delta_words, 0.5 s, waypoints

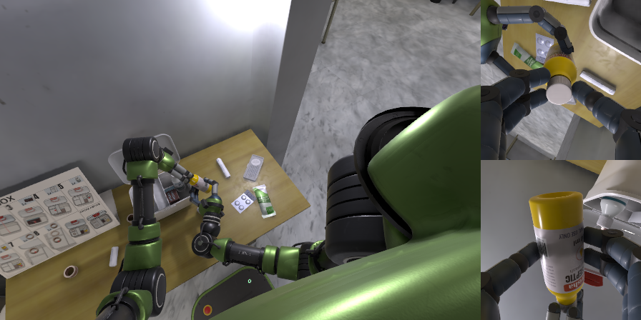R -153 770 382, -43 25 87, -75 43 -50, 36, tips 0 -26 144, 12 27 146, -12 27 146. L -199 702 389, 50 87 -1, -64 37 67, 20, tips 0 19 146, 12 -18 147, -12 -18 147. Base. Camera 946, 0 84 54, 100 0 0

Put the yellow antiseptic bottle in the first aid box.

R right 0 close 15t500521493i500483495m500482495 L right 0 close 20t500473486i500520492m500522491 B500500500
